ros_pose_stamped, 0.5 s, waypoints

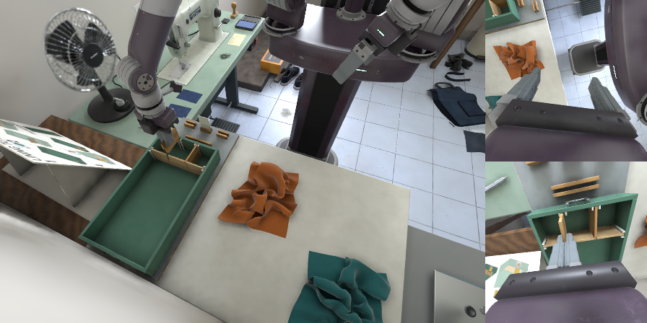R 512 -377 114, 1 0 -100, 0 100 0, 4. L 296 46 320, -8 -34 -94, -92 39 -7, 94. Base. Camera 814 15 657, -49 -25 -84, -39 92 -4
right_pose: {position: {x: 0.5121, y: -0.3773, z: 0.1138}, orientation: {x: 0.001, y: 1.000, z: -0.002, w: 0.005}}
right_gripper: {position: 0.0043}
left_pose: {position: {x: 0.2961, y: 0.0458, z: 0.3205}, orientation: {x: 0.537, y: -0.824, z: 0.124, w: 0.127}}
left_gripper: {position: 0.0940}
base: {forward: 0.0000, left: 0.0000, turn_left: 0.000}

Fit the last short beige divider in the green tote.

right_pose: {position: {x: 0.5123, y: -0.3769, z: 0.0790}, orientation: {x: 0.001, y: 1.000, z: -0.002, w: 0.005}}
right_gripper: {position: 0.0048}
left_pose: {position: {x: 0.2963, y: 0.0459, z: 0.3204}, orientation: {x: 0.537, y: -0.824, z: 0.124, w: 0.127}}
